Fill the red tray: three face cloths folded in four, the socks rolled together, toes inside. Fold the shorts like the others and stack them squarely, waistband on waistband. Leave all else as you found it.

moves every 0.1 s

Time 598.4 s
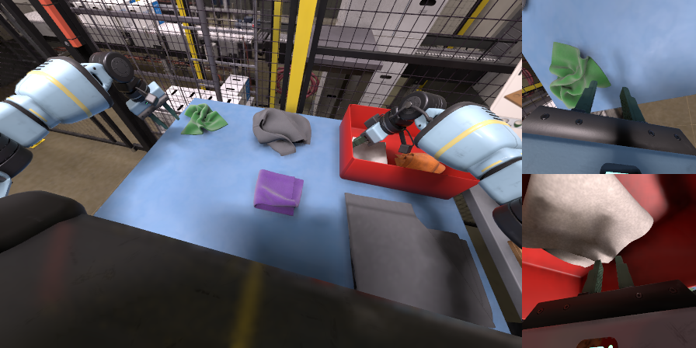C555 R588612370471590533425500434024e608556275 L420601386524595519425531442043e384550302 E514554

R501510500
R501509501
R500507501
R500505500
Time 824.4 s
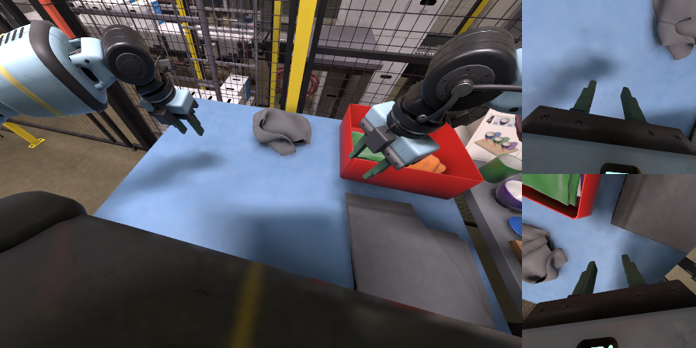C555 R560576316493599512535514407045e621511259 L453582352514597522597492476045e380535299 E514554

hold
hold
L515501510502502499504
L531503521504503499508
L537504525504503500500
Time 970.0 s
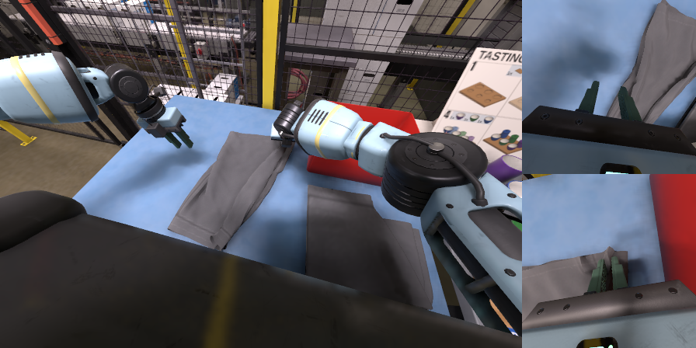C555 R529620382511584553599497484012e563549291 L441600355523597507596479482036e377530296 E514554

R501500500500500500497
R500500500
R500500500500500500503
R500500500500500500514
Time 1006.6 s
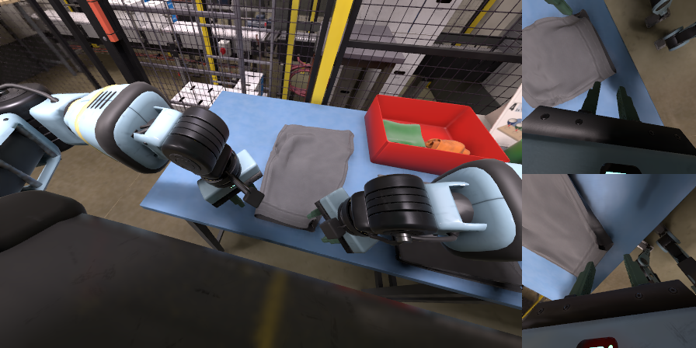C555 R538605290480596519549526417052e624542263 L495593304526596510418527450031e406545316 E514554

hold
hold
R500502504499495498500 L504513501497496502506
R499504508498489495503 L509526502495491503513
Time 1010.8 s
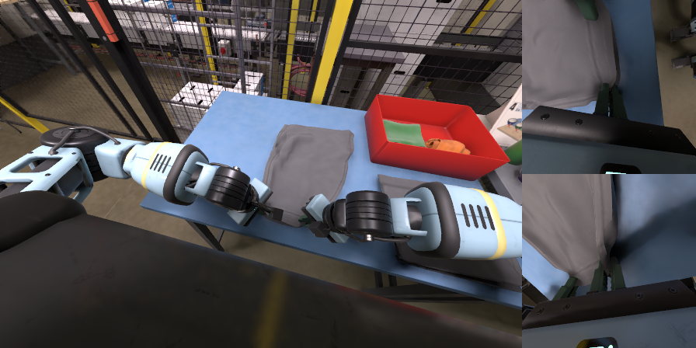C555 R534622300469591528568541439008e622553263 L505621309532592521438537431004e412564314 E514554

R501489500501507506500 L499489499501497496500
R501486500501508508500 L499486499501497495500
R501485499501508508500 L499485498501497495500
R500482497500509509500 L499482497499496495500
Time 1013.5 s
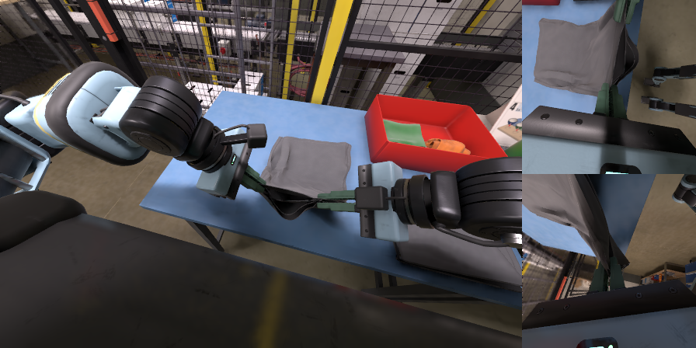C555 R533576294439571535490537408007e637543243 L502576303553585507473525407004e400546313 E514554

R500478499494504505500 L500477499494497500500
R500477499493504505500 L499477499494498500500e501484501
R500477499493504505500 L500477499495498500500e500486502
R500476499494504504500 L500477500496498500500e502488502
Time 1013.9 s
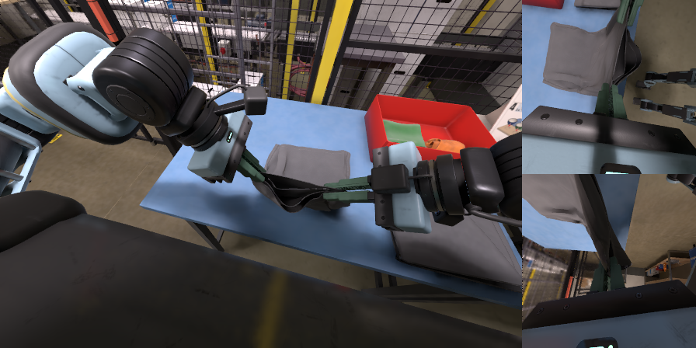C555 R533566294435569532481526405007e637539243 L502566302553585502476518404004e401540314 E514554

R500477500494504503500 L500476500496498500500
R500477500494503503500 L500477500496498500500
R500487499496502502500 L500487500
R500495500
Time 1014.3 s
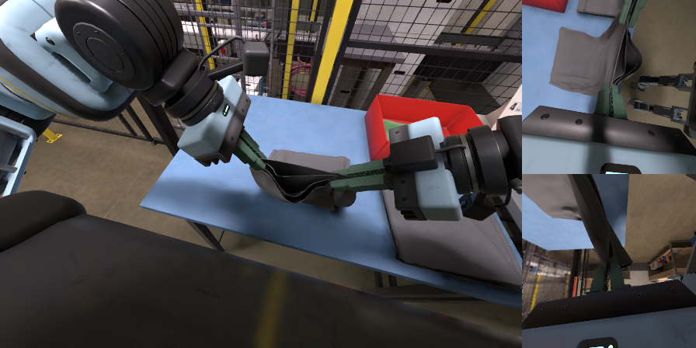C555 R533557294434569530476518405007e637535243 L503557302553585500479513403004e402536314 E514554

hold
hold
hold
hold
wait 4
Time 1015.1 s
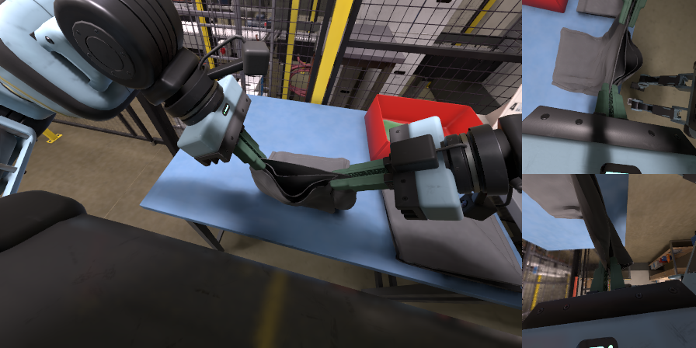C555 R533557294434569530476518405007e637535243 L503557302553585500479513403004e402536314 E514554

hold
B501501500
B509501500
B524502500
B539503500
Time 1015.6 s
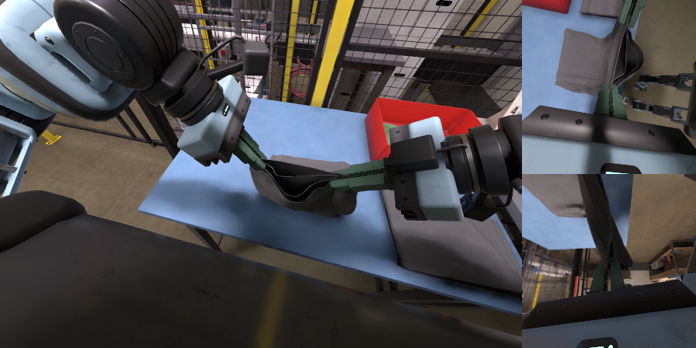C554 R533557294434569530476518405007e637535243 L503557303553585500479514403004e402537314 E514554

B546504501
L500501504 B543504501
B532503500
B515502500
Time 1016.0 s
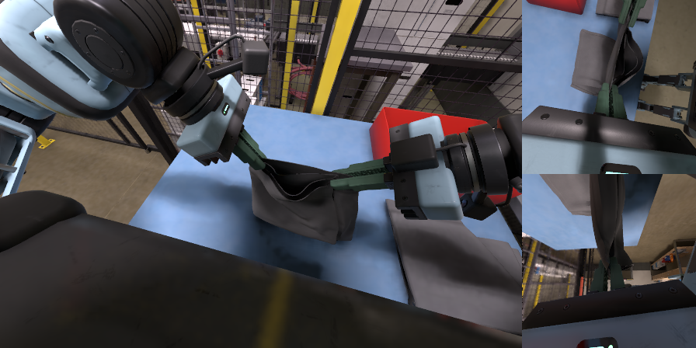C555 R533558294434569529476517405007e636535241 L502557302553585499478512403004e402536312 E514555

hold
hold
hold
hold
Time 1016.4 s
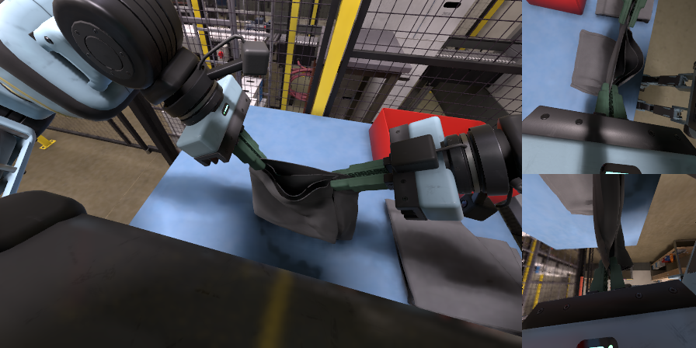C555 R533557294434569530476518405007e637535244 L502557302553585500479513403004e402536315 E514554

hold
hold
hold
R502502509496502501500 L502502509498499500500
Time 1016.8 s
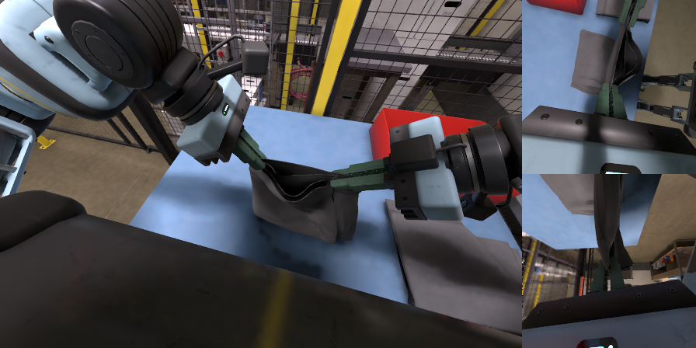C555 R533557294434569529475517405007e637535244 L503557303553585500479513403004e402536315 E514554

R504504519492505502500 L505505518497498501500
R505506523491505502500 L506506522496498501500
R506505523491505501500 L506505521496498501500
R505504522491506501500 L505505520496497501500
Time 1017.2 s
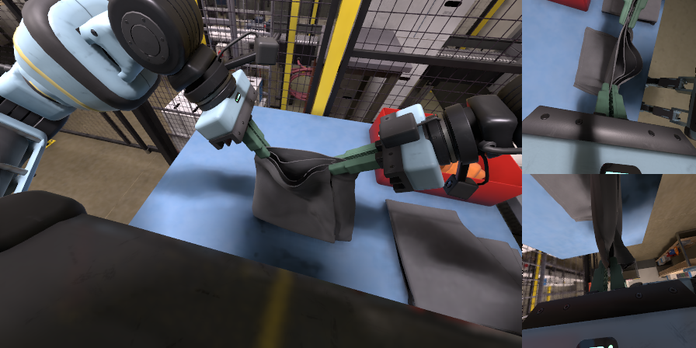C555 R535560304434571525467503406007e634537248 L505560312551586496481506402004e404539315 E514554

R505505522491506502500 L505505520496497500500
R505508521491505502500 L505508520496498500500
R505510520492505501500 L505511520497498501500
R505511520493505501500 L505512520497497502500
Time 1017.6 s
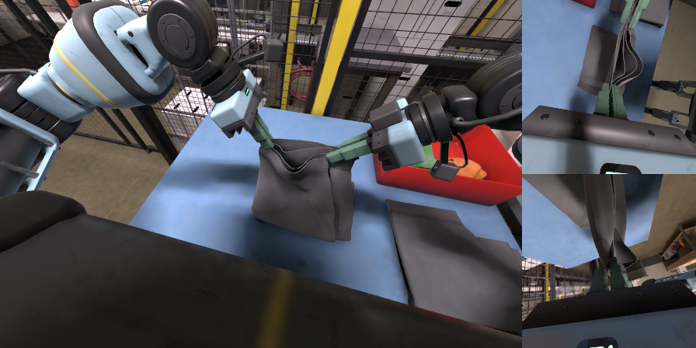C555 R538563313435573521460490409007e632539253 L507564321550586493485500401004e407542316 E514554

R504512520492505501500e494502510 L505512519496497502500
R504513520492505501500e493501510 L505512519496497501500e506503502
R505511520493505501500 L504511520497498501500
R505511519492505501500 L504511520497498501500
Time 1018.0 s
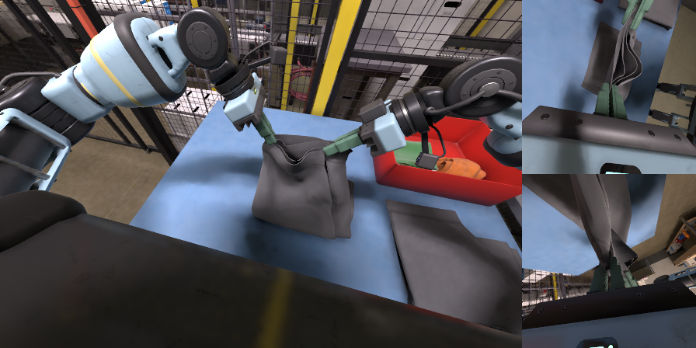C555 R540569322435574516454478414007e629540257 L509569330549587489488494401004e410544318 E514554

R505513519492505501500 L505513519496497501500
R505515519492505501500 L505515518496497501500
R504518517492506500500 L504518516496497501500
R504520517492506500500 L504520516496496502500
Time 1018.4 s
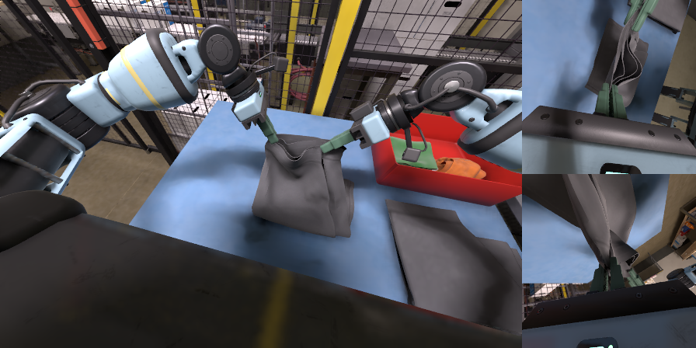C555 R542577330435575512447467422007e624543262 L511577337548587486493488401004e414547319 E514554

R504519517492506500500 L504520517496496502500
R504519517492506500500 L504520517496496501500
R504519517492507500500 L504519516496497501500
R504519517492507500500 L504519516496497501500
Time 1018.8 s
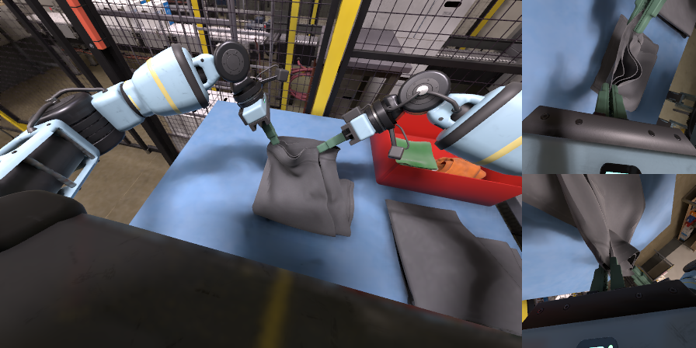C555 R543585338436576509440457432007e620546267 L513585345547587482498481402004e419551320 E514554

R505520517492506500500 L505519516496496501500
R504520515493506500500 L504520515496496502500e512504502
R503520513493506499500 L503521513496497502500
R503520513493507499500 L503520512496496502500
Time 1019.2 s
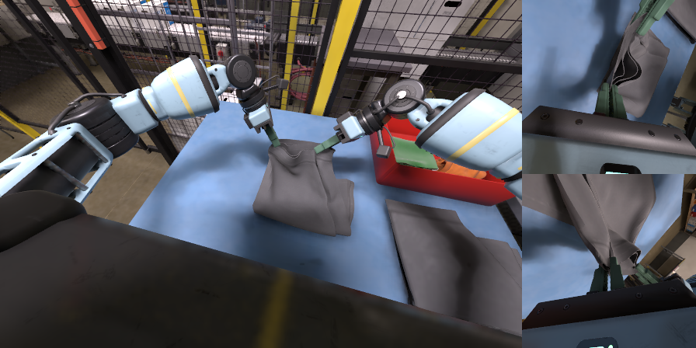C555 R545594344437577505434450443007e614549271 L515594351546587479504474403004e425553320 E514554

R503520513492507499500 L503520511496496502500
R503521512492506499500 L503521512496497502500
R503519511493506499500 L503519512497497502500
R502511507496504499500 L502511507498498501500
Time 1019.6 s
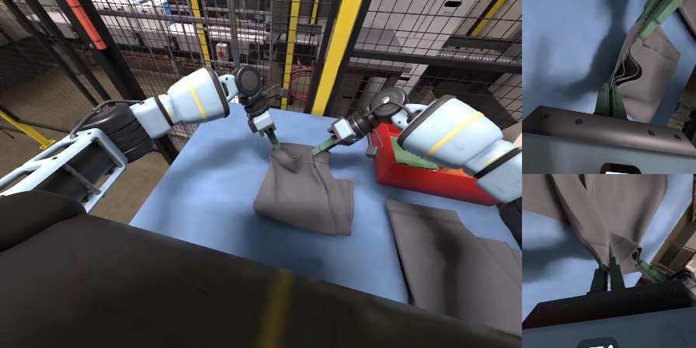C555 R546602349438578502429445455007e608553275 L516603356544587476509469405004e431557320 E514554

R501503502
R500500500 L500500499
hold
hold
hold
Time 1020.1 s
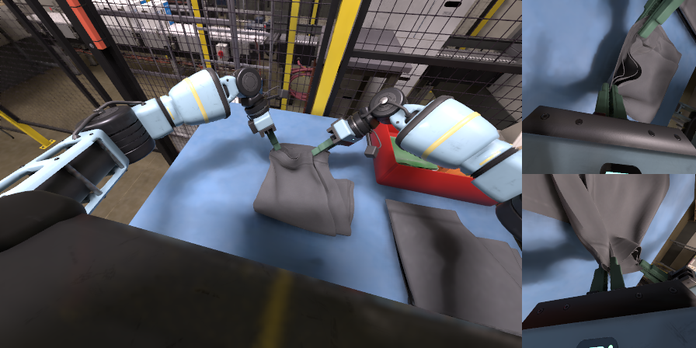C555 R546603349438579502429446456007e607553276 L516603356544586476509469405004e432557320 E514554

hold
R501505503498501500500 L500505503497498501500
R502510505495502500500 L501510506494496502500
R502513506494503500500 L502512506493496503500
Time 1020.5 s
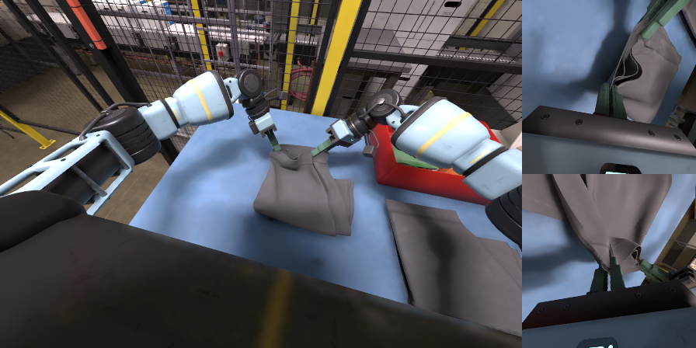C555 R547605351438579500428444460007e605554277 L516606357544586473513464408004e435558320 E514554

R501512507494503500500 L501512506494496503500
R501512506494503499500 L500512506494496503500
R501512506495502499500 L501512506494496503500
R502511505495502499500 L501511506494496503500
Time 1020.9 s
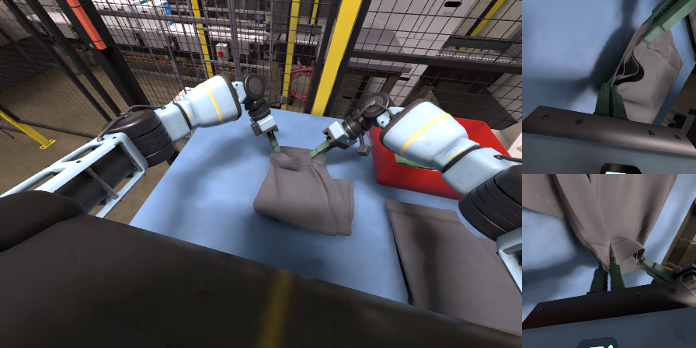C555 R547611353439579496426441467007e598556281 L517611360541585467520456413004e442559320 E514554

R502510505495502499500 L501511505495496503500
R501510505496502499500 L501510505495497503500
R501510504496501499500 L501510505495497503500
R502510505496501500500 L501510505495497503500
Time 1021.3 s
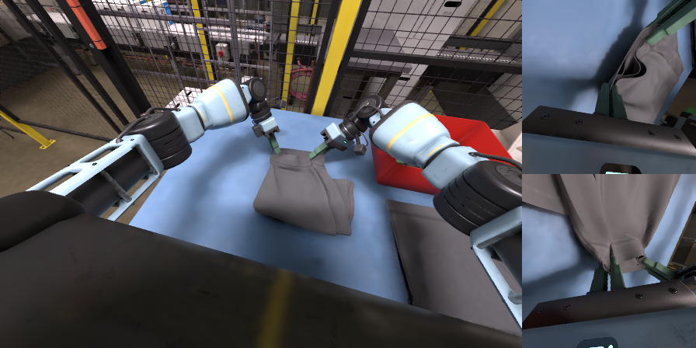C555 R548615355439579491425440473007e590557284 L517615362540583462527450418004e452559319 E514554

R501509504496502500500 L501509504496497503500
R500506502497501499500 L501505502497498502500
hold
hold
